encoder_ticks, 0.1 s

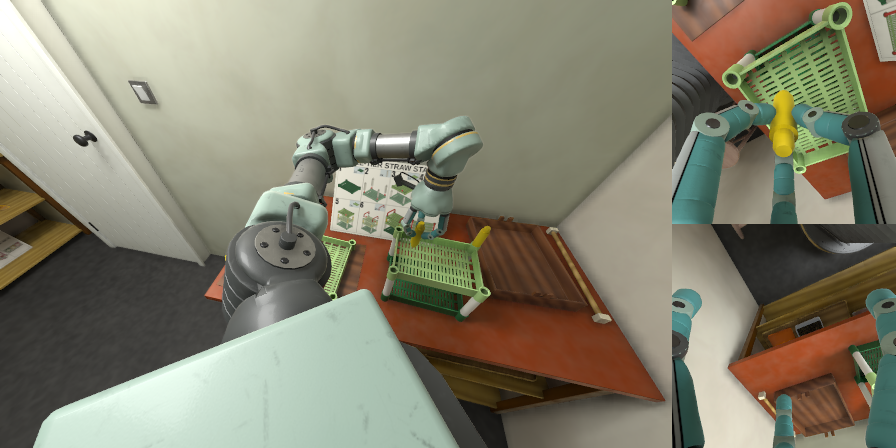R joints 92 36 -78 116 -127 126 127, 430 -139 321, 0 0 -100, 0 100 0, 142, tips 0 -82 147, 71 41 147, -71 41 147. L joints 68 67 -58 119 -140 132 54, 405 357 269, 0 0 -100, 61 79 0, 16, tips 0 16 145, 14 -8 145, -14 -8 145. Torso joints 440. Base. Head 67 46. Camera 57 76 698, 27 65 -72, 92 -38 0
3096,2452,1157,3366,601,3479,3490,142,0,-82,147,71,41,147,-71,41,147,2825,2805,1391,3399,455,3549,2661,16,0,16,145,14,-8,145,-14,-8,145,440,0,0,2048,2816,2566

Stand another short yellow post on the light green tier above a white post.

3095,2452,1158,3367,601,3479,3491,142,0,-82,147,71,41,147,-71,41,147,2926,2666,1317,3324,427,3593,2703,1,0,-4,134,-12,8,127,12,6,128,441,0,0,2048,2814,2566
